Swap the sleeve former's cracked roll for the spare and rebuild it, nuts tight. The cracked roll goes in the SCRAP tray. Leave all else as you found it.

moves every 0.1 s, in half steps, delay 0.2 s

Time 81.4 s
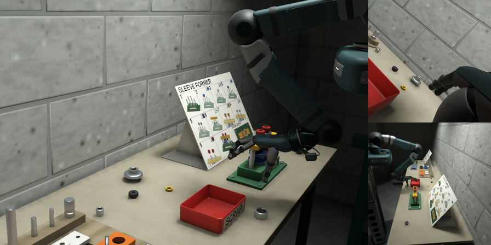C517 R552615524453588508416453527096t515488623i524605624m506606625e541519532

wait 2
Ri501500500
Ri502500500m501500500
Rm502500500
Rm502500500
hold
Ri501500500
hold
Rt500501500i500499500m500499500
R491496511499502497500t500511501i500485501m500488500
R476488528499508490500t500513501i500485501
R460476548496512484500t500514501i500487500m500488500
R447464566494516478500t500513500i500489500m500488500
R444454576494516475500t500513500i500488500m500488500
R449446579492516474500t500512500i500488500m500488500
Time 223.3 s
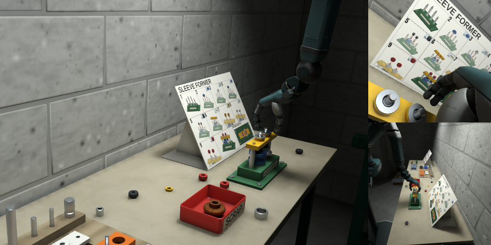C517 R574601578500600500432500573053t515513624i524581626m506580626e608462546

R542504508500510500500
R534510506500508500500
R513516501
R501514498
R500506496
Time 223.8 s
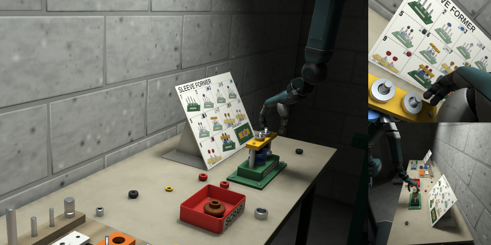C517 R580602579500600500436500576053t515513624i524581626m506580626e610463549

hold
hold
hold
hold
hold
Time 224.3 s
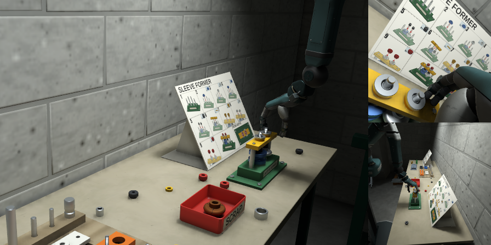C517 R580604578500600500435500576053t515513624i524581626m506580626e609464549

R499500502
R496500502
R497500501
R499500497500498500500
R500500496
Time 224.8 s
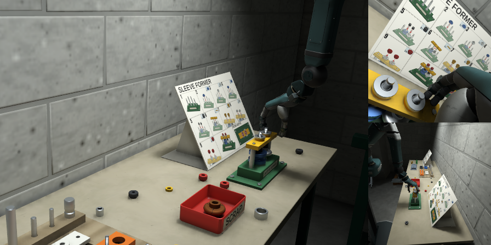C517 R579604578500600500435500576053t515513624i524581626m506580626e609464549

hold
hold
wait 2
R499500506
R492500509
R459500494500492500500
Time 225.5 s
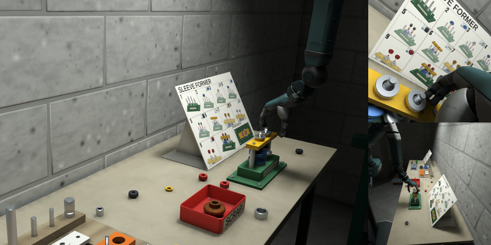C517 R579604578500600500435500576053t515513624i524581626m506580626e609464549

R429500479500482500500
R441502481500486500500
R474502496
hold
hold
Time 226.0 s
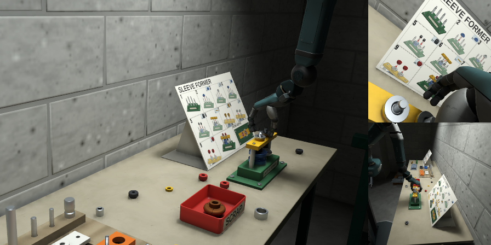C517 R569604576500600500429500570053t515513624i524581626m506580626e605465546

hold
hold
hold
hold
R501500494500498500500
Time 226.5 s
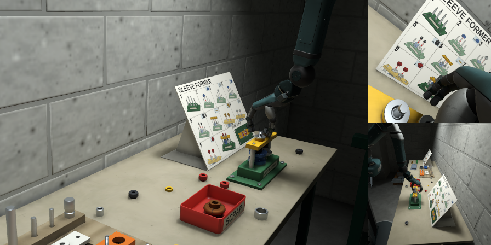C517 R568604576500600500429500570053t515513624i524581626m506580626e604465546

R500498488
R500490493
R503482502500502500500
R521484512500506500500
R536490521500510500500
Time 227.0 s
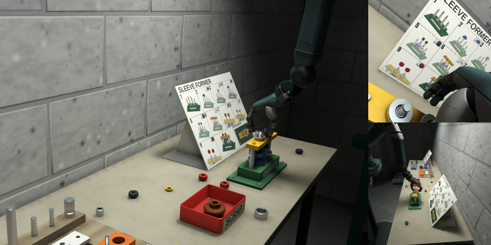C517 R569603575500600500428500570053t515513624i524581626m506580626e605463545

R530496539500512500500
R511498556500512500500
R492502560500508500500
R483506553500504500500
R488512532
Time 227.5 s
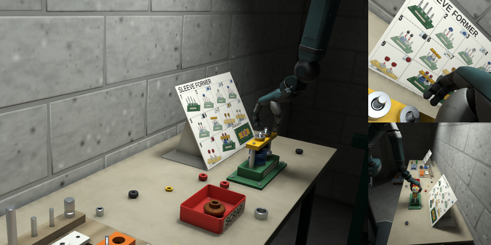C517 R574601583500600500434500576053t515513624i524581626m506580626e609463548

R496516511
R498514499
R496506495
R498500496
hold
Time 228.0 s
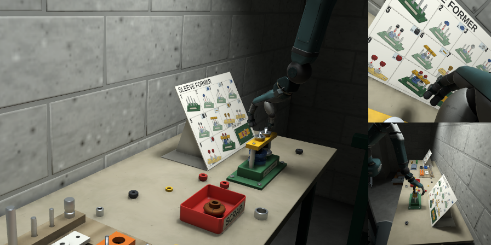C517 R571604589500600500436500577053t515513624i524581626m506580626e608467551

hold
hold
hold
R502500504
R507498509500502500500
R503490506
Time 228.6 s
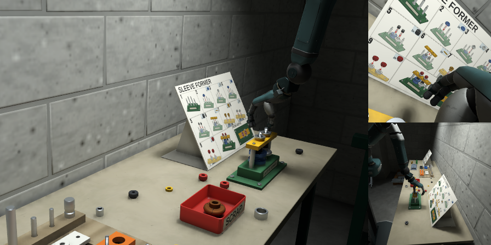C517 R571604589500600500436500577053t515513624i524581626m506580626e608466551

R502484497500500500500
R509484477500498500500
R518490457500496500500
R515496444500492500500
R506500443500490500500
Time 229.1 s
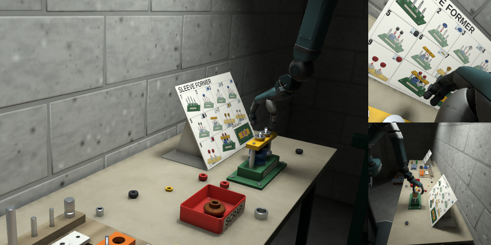C517 R573601586500600500435500576053t515513624i524581626m506580626e610463549

R501500463
R499500486
R499500497
hold
hold
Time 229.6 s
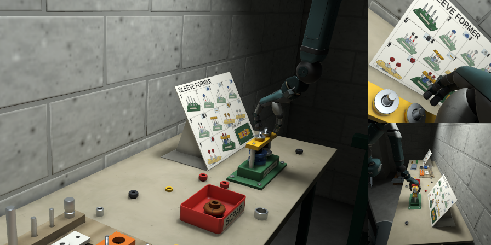C517 R574601578500600500432500573053t515513624i524581626m506580626e609462546

hold
R500482500t500503500i499498500m500498500
R498464499t500507499i499496499m500496499
R493452496500498500500t500501500i500499500m500499500
R483452490500494500500m500501500
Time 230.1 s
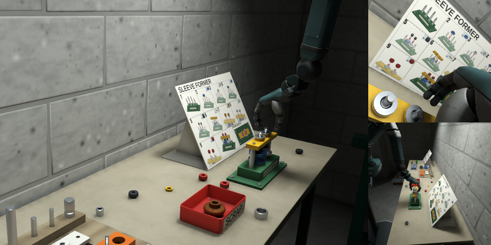C517 R574597578500600500432500573048t515516624i524579625m506578625e611459544

R460466481500488500500
R438482471498484499500
R418492461498478499500
R406498451500474500500
R400508445500474500500
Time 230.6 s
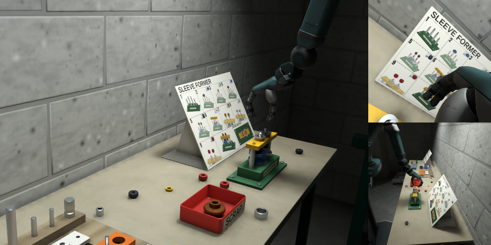C517 R562590572500600500424500565050t515515624i524579626m506579625e610455535

R397516446499476502500
R399528447499478502500
R405538448499480502500
R415556452499482502500
R423572457499484502500
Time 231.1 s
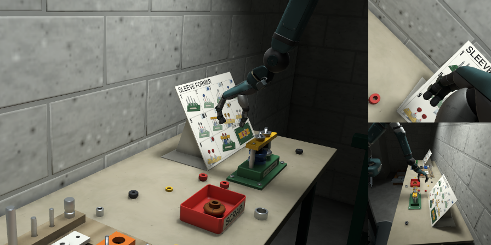C517 R537595559501600500412501548050t515515624i524579626m506579625e597462531

R439588466499488502500
R453596474499492502500
R471594483
R483586490501496503500
R493566496
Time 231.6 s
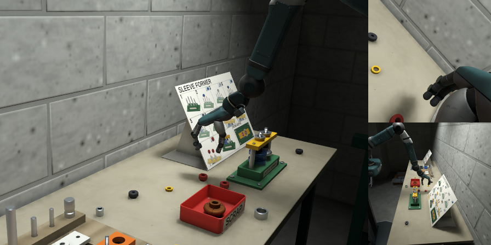C517 R523617551501600499408501539050t515515624i524579626m506579625e580482531

R498546499
R501522498
R501508498
R500500500500500500500
hold
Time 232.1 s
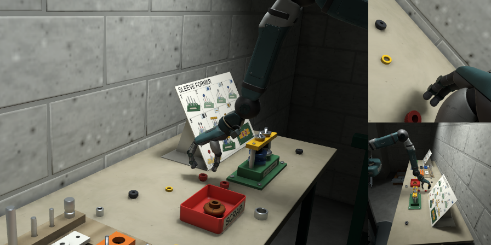C517 R522627550500600500407500538050t515515624i524579626m506579625e576491532

R500502500t500505500i500495500m500495500
R500512500
R500524500t500505500i500494500m500495500
R500530500t500504500i500494500m500495500
R502530501t500504500i500494500m500495500
R502524501t500504500i500494500m500495500
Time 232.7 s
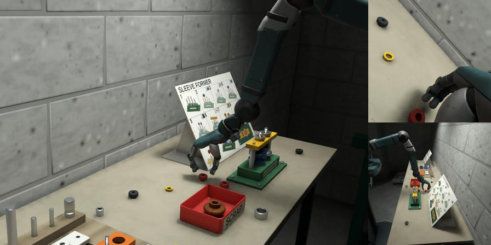C517 R522631551500600500407500538038t515520624i524572626m506573625e574495533

R500516500t500504500i500493500m500495500
R500508500t500504500i500493500m500495500
Rt500504500i500493500m500495500
Rt500504500i500493500m500495500
Rt500499500i500498499m500495500
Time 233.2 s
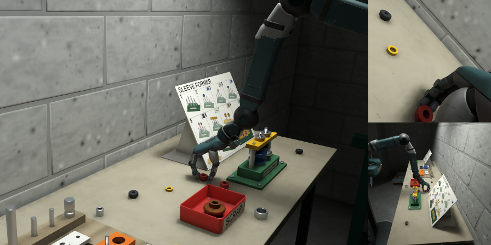C517 R522635551500600500407500538024t515525624i524563626m506566625e573498533

Rt500502500i499496499m500499500
Rt501511497i498493498m500497498
Rt502520495i498490497m500494497
Rt502522493i498489496m500492496
R500500500t502521494i498488496m500491497
